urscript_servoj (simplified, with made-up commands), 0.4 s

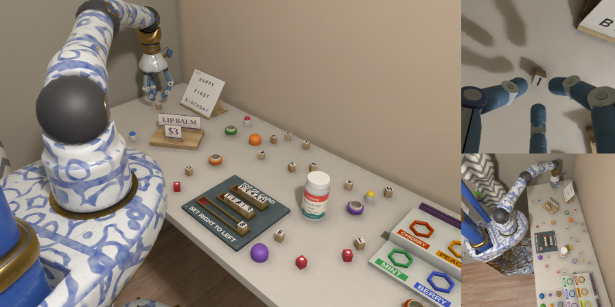R joints -36 76 -37 40 38 71 136, 645 266 788, 0 -1 -100, -55 -83 1, 27, tips 0 -22 147, 19 10 147, -19 11 147. Torso joints 506. Base. Camera -340 -463 1361, 75 34 -56, 42 -91 0
servoj([-0.6354, 1.3335, -0.6465, 0.7054, 0.6581, 1.2438, 2.3682])
rq_move(207)
set_thumb([0.000, -0.022, 0.147])
set_index([0.019, 0.010, 0.147])
set_middle([-0.019, 0.011, 0.147])
set_torso([0.506])
set_base([0.000, 0.000, 0.0000])

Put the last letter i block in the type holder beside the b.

servoj([-0.6216, 1.3586, -0.6278, 0.6716, 0.6439, 1.2398, 2.2752])
rq_move(199)
set_thumb([0.000, -0.024, 0.147])
set_index([0.021, 0.011, 0.147])
set_middle([-0.021, 0.012, 0.147])
set_base([0.000, 0.000, -0.0001])
